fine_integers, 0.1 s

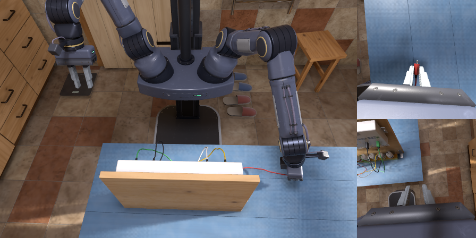R 387 -320 1143, 34 0 -94, -1 -100 0, 31. L 556 428 824, 7 34 -94, 98 -18 0, 13. Base. Camera 919 41 1707, -57 -6 -82, -4 100 -5
38731,-32003,114305,30935,-107,5470,3122,55633,42759,82397,-22224,-18479,-4009,1348,0,0,0

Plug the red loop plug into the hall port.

38691,-32015,114313,30938,-107,5479,3122,54400,41210,88229,-23425,-17169,-4211,46,-3,0,0
